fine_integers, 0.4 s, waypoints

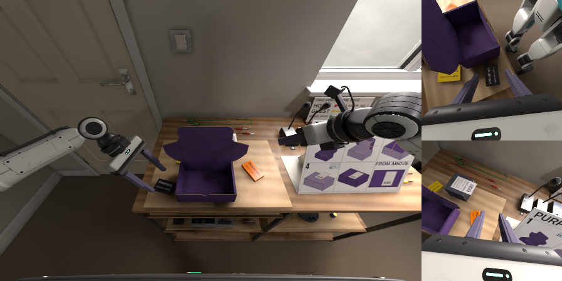R 482 -267 218, 56 15 -82, 26 -97 0, 40. L 408 206 84, -13 -49 -86, -96 26 0, 78. Base. Head 0 47. Camera 150 0 572, 68 0 -73, 0 -100 0
48157,-26662,21834,-28968,-3861,-9183,4014,40824,20632,8391,16307,-21358,4388,7813,0,0,0,17,8197

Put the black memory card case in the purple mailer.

48153,-26629,21807,-28956,-3874,-9184,4014,40550,19020,2713,16450,-21397,4381,7813,9,1,0,5,8194
